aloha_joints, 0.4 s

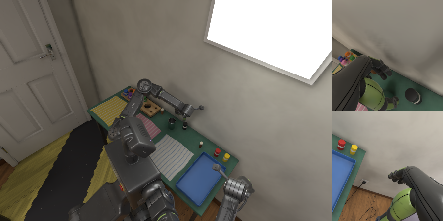R joints 31 119 2 118 114 -73 27, 338 -372 254, 0 0 -100, 100 0 0, 96, tips 15 -12 123, 21 106 124, 4 106 125, -13 107 122, -28 104 102. L joints 124 26 -117 100 -92 102 -43, 499 191 123, 10 3 -99, -31 -95 -6, 47, tips 15 -16 125, 24 -78 126, 6 -77 126, -9 -40 66, -21 -39 59. Torso joints 236. Base. Camera -120 -431 1076, 42 55 -72, 83 -56 5
[2.164, 0.447, -2.038, 1.743, -1.610, 1.789, -0.753, 0.49, 0.015, -0.016, 0.125, 0.024, -0.078, 0.126, 0.006, -0.077, 0.126, -0.009, -0.040, 0.066, -0.021, -0.039, 0.059, 0.536, 2.071, 0.038, 2.064, 1.984, -1.274, 0.469, 1.00, 0.015, -0.012, 0.123, 0.021, 0.106, 0.124, 0.004, 0.106, 0.125, -0.013, 0.107, 0.122, -0.028, 0.104, 0.102, 0.236, 0.000, 0.000, 0.000]

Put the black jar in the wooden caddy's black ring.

[2.060, 0.361, -2.052, 1.668, -1.654, 1.739, -0.704, 0.49, 0.015, -0.015, 0.125, 0.024, -0.078, 0.126, 0.006, -0.078, 0.126, -0.009, -0.041, 0.066, -0.021, -0.039, 0.059, 0.535, 2.072, 0.040, 2.065, 1.985, -1.274, 0.470, 1.00, 0.015, -0.012, 0.123, 0.021, 0.106, 0.124, 0.004, 0.106, 0.125, -0.013, 0.107, 0.122, -0.028, 0.104, 0.102, 0.236, 0.000, 0.000, 0.000]
